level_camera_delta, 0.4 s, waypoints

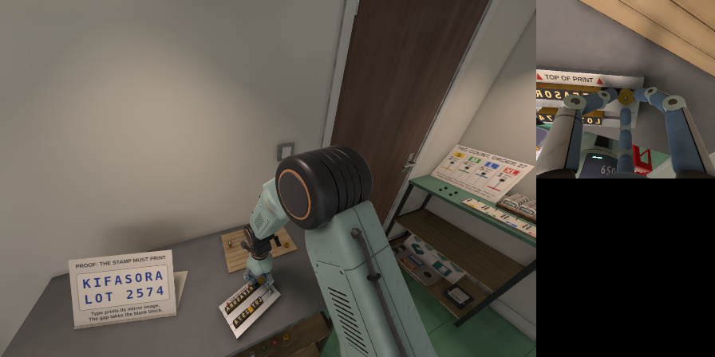R -28 678 381, 0 100 -1, 96 0 28, 29, tips 0 -23 146, 19 12 147, -20 11 147. Base. Camera 726, 0 52 85, 100 0 0

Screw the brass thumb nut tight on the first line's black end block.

R500505500500405500501t500501500i500500500m500500500 B500500500
